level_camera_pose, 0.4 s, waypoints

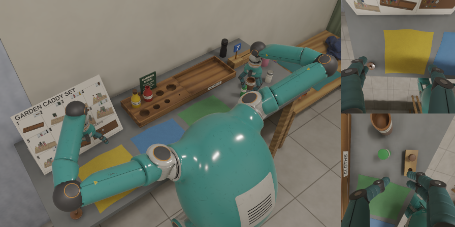R 394 1125 1194, 0 100 0, 83 0 -56, 36, tips 0 -27 145, 12 26 146, -12 26 146. L -329 1050 750, 0 100 1, 81 0 59, 126, tips 0 75 145, 12 -74 147, -12 -74 147. Base. Camera 2074, 0 74 67, 100 0 0
R598781549500600500583500444036t500500500i500500500m500500500 L418762438500600501581500559126t500500500i500500500m500500500 B500500500

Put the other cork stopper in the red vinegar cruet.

R614792548500600500581500441036
